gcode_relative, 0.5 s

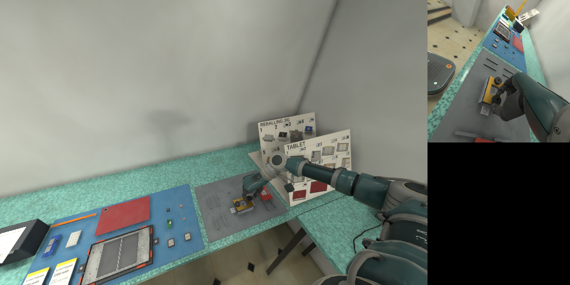R 420 -327 57, -1 2 -100, 22 98 1, 9, tips 15 30 124, 16 65 125, 7 45 63, -10 42 56, -22 42 51. Base. Camera 133 -38 652, 75 -29 -60, -37 -93 0

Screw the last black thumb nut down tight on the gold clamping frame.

G91 G1 X-0.2 Y0.6 Z-2.7 A0.0 B0.0 C0.0 S0.0
